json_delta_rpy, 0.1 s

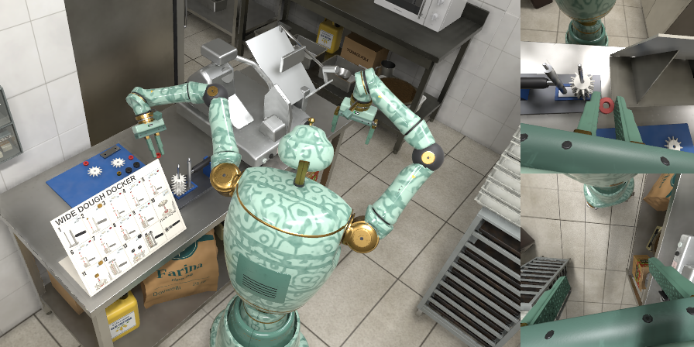R 337 -84 459, 0 0 -100, 0 100 0, 110. L 152 561 213, -35 -57 -74, -86 52 1, 20. Base. Camera -979 -215 1498, 67 22 -71, 40 -91 11

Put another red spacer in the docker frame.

{"left": {"position": {"x": 2.8, "y": -17.4, "z": -0.6}, "rotation": {"roll": 0.0, "pitch": 0.0, "yaw": 3.6}, "grip": 0.16}}
